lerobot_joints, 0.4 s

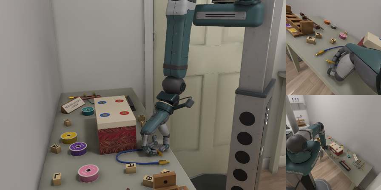R joints -85 87 87 -34 31, 77 559 798, -30 16 -94, 49 87 0, 1, tips 18 35 107, 19 57 108, 6 44 65. Torso joints 870. Base. Camera -278 1175 1241, 52 -79 -32, -84 -55 -2
{"j1.pos": -85.1, "j2.pos": 86.5, "j3.pos": 86.6, "j4.pos": -34.3, "j5.pos": 31.0, "grip.pos": 1, "thumb_x.pos": 18.3, "thumb_y.pos": 34.6, "thumb_z.pos": 106.6, "index_x.pos": 19.1, "index_y.pos": 56.7, "index_z.pos": 107.5, "middle_x.pos": 6.3, "middle_y.pos": 43.8, "middle_z.pos": 65.4, "t1.pos": 870.0, "forward.pos": 0.0, "left.pos": 0.0, "turn_left.pos": 0.0}

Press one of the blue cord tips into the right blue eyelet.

{"j1.pos": -85.8, "j2.pos": 84.1, "j3.pos": 86.8, "j4.pos": -29.3, "j5.pos": 17.4, "grip.pos": 0, "thumb_x.pos": 18.3, "thumb_y.pos": 39.5, "thumb_z.pos": 104.5, "index_x.pos": 19.8, "index_y.pos": 52.6, "index_z.pos": 105.4, "middle_x.pos": 6.3, "middle_y.pos": 44.8, "middle_z.pos": 62.7, "t1.pos": 870.0, "forward.pos": 0.1, "left.pos": 0.0, "turn_left.pos": 0.0}
